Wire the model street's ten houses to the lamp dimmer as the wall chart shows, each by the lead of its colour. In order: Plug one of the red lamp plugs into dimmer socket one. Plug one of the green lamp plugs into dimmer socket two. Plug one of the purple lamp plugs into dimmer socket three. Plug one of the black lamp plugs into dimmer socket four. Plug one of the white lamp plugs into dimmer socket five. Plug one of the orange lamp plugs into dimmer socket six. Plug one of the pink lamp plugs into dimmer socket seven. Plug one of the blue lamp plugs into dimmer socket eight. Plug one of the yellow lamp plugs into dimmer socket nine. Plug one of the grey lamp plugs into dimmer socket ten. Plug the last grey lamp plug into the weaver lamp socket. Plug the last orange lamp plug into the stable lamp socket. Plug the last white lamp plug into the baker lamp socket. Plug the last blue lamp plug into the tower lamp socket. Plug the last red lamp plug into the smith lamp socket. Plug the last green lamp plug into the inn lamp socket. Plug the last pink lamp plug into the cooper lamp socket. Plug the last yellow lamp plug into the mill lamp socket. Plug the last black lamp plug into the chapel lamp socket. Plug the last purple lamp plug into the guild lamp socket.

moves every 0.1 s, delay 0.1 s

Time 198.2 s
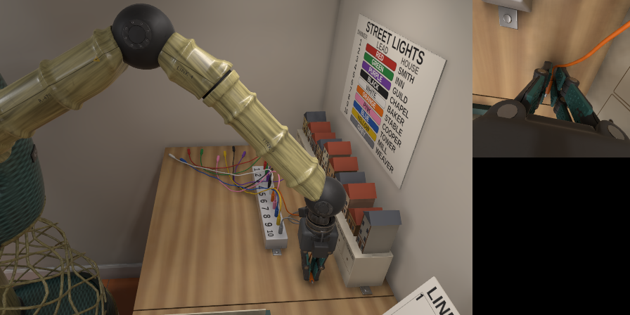C534 R550674387500600498600500497010e459542412

R499507501
R499509501500500500495
R500510501500500500495
R501501500500500500495
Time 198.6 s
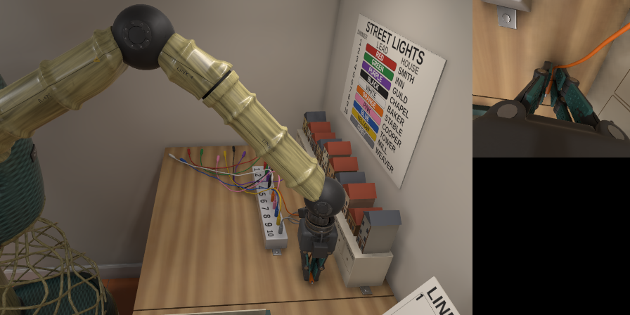C534 R550675387501600497600499497010e459542413

hold
R500501500
hold
hold
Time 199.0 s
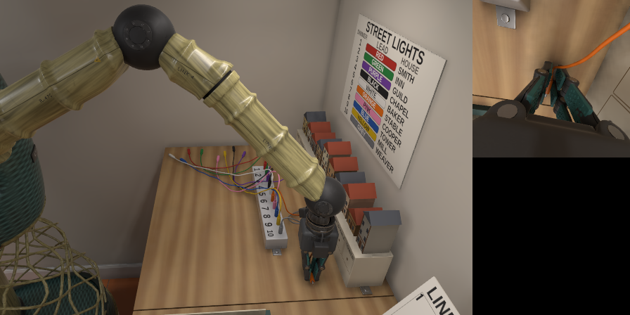C534 R551675387501600497600499497010e459542413

hold
R500501500500500500507
hold
hold
R500503500
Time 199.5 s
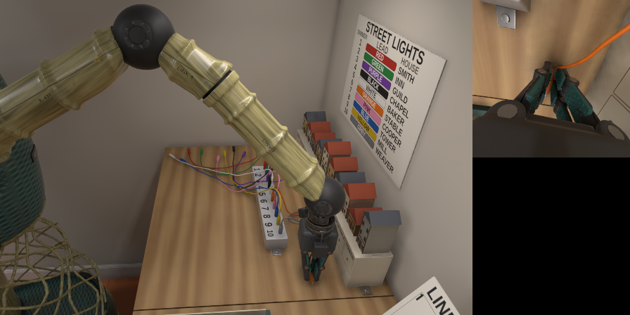C534 R551675387501600497600499497010e459542413

R500505500
R500506500
R499508500
hold
hold
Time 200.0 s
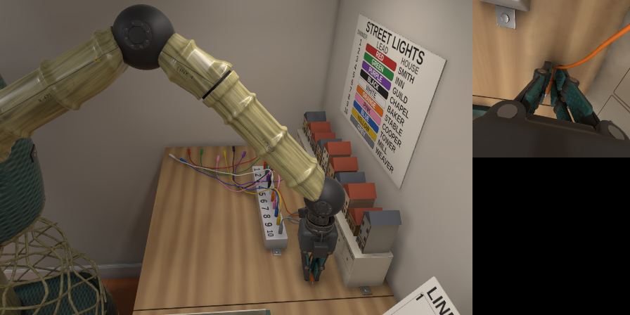C534 R551675387501600497600498497011e459542413

hold
hold
R500502500
R500499501
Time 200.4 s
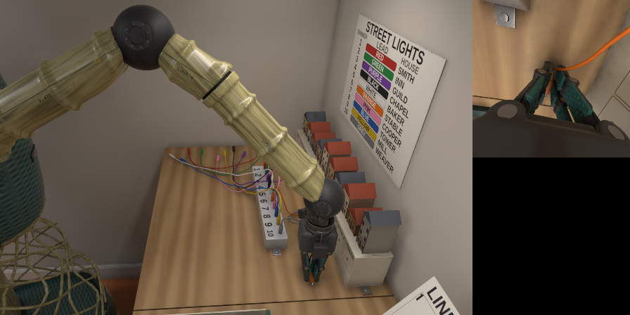C534 R551675387501600497600499497010e459542413

R500498508
R500498514
R499499511
R499501504500500500533
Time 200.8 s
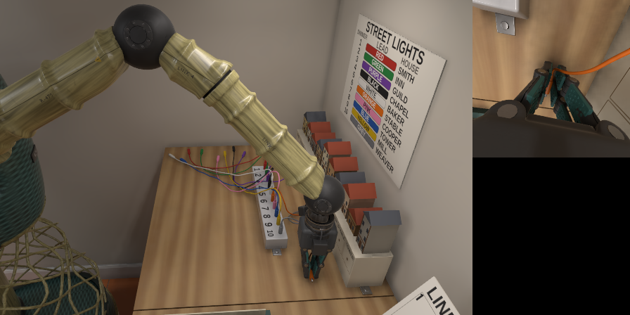C534 R551675391501600497600499497010e459542415

hold
hold
hold
hold
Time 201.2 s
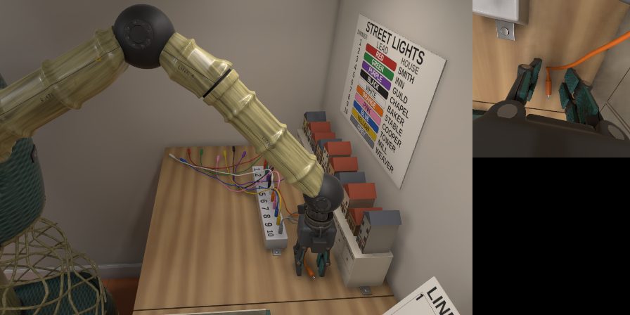C534 R550675391501600497600499497043e459542415

hold
hold
R501499498494500500500
R501499495490500501487
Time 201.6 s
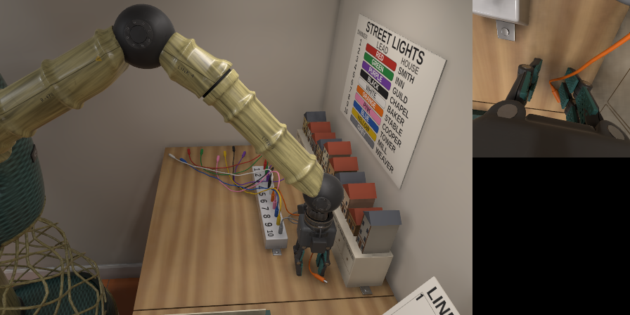C534 R551675391501600496600499497043e458543417

R500499498492500501500
R500501499
R500501498
hold
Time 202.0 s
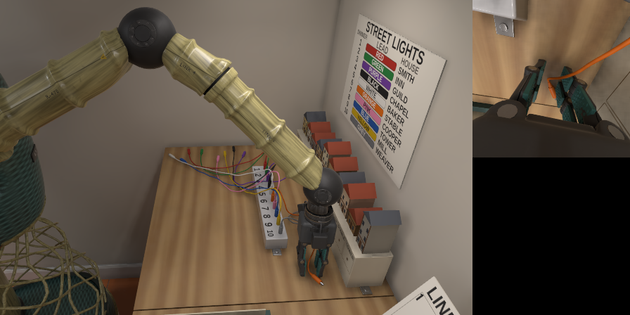C534 R551674390500599488600500497030e458545422

hold
R500501500500500500490
R500501500500500500490
R500501500500500500490
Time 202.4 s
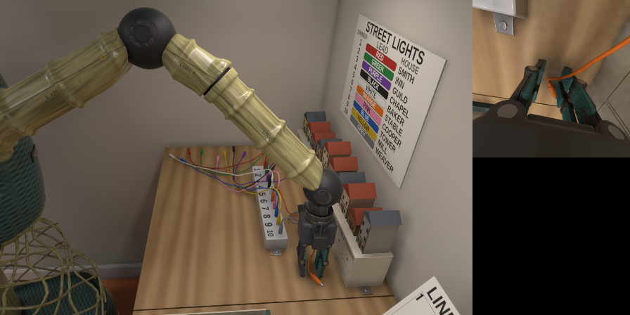C534 R551674390500599488600500497027e458545422

hold
R500501500500500500490
hold
R500501500500500500492
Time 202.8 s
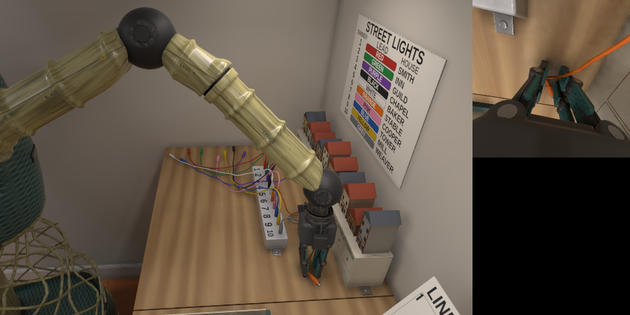C534 R551675390500599488600500497011e458545422

hold
hold
R499500501499500500497
hold
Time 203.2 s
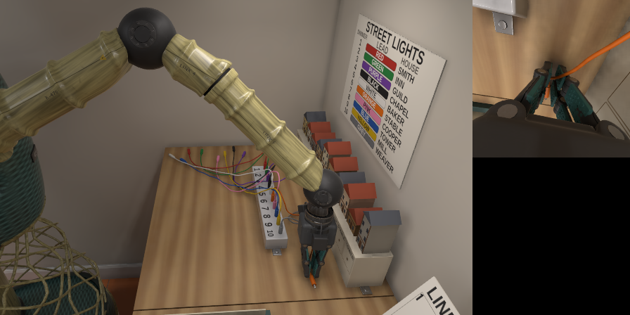C534 R551675390500599488600500497010e458545422

hold
hold
R500503499504500500500
R500505498508501500500
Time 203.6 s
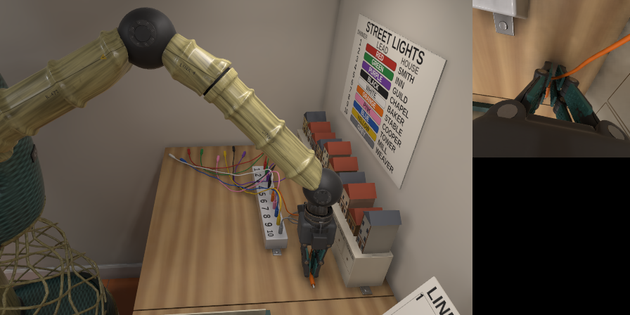C534 R551675390500599488600500497009e458545421

R500507498509501500500
R500510498509500501500
hold
R500511499503500500495
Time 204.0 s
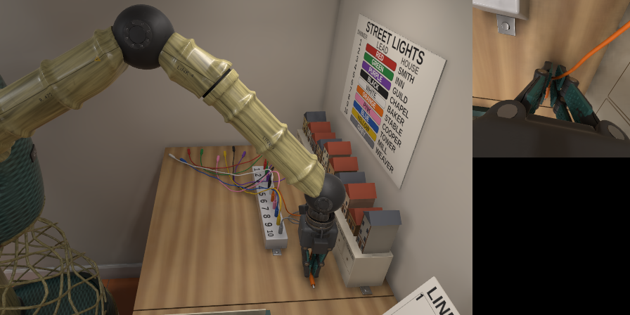C534 R551674390500600499600500497009e459542412

hold
hold
hold
hold
